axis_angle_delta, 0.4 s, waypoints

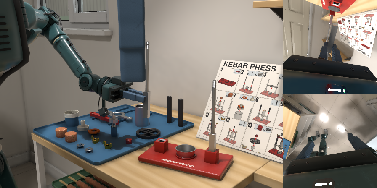R 376 -325 383, 0 0 -100, 0 -100 0, 110. L 408 296 180, 85 -51 -15, 52 85 1, 16. Base. Camera 376 -652 425, 3 97 -24, 100 -3 -2

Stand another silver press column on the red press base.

right position: 0.1 0.0 0.0; rotation: 0.31 0.95 0.01 0.1
left position: 3.5 -2.8 -4.3; rotation: -0.63 -0.76 0.12 2.7; gripper: 0.7
base: 0.0 0.0 0.0
